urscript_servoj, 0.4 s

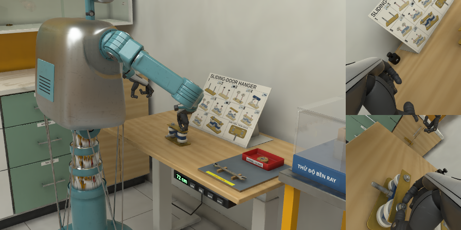R joints 49 48 -72 99 75 -44 -32, 427 -155 67, 0 -1 -100, 31 95 -1, 8, tips 18 30 106, 18 63 108, 7 43 74. L joints 55 59 -78 125 29 -59 57, 427 194 141, 0 0 -100, -94 34 0, 27, tips 16 -18 106, 17 -76 107, 6 -44 74. Torso joints 322. Base. Camera -743 -1645 749, 57 76 -31, 80 -60 0
servoj([0.8536, 0.8336, -1.2515, 1.7237, 1.3072, -0.7659, -0.5509]) # right
rq_move(234) # right
set_thumb([0.018, 0.030, 0.106]) # right
set_index([0.018, 0.063, 0.108]) # right
set_middle([0.007, 0.043, 0.074]) # right
servoj([0.9601, 1.0289, -1.3597, 2.1834, 0.4985, -1.0248, 0.9880]) # left
rq_move(183) # left
set_thumb([0.016, -0.018, 0.106]) # left
set_index([0.017, -0.076, 0.107]) # left
set_middle([0.006, -0.044, 0.074]) # left
set_torso([0.322])
set_base([0.000, 0.000, 0.0000])

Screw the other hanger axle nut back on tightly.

servoj([1.0358, 0.6053, -1.3224, 1.3278, 1.7553, -1.2589, -1.5769]) # right
rq_move(235) # right
set_middle([0.007, 0.044, 0.074]) # right
servoj([0.9607, 1.0300, -1.3592, 2.1838, 0.4997, -1.0238, 0.9875]) # left
set_index([0.016, -0.077, 0.108]) # left
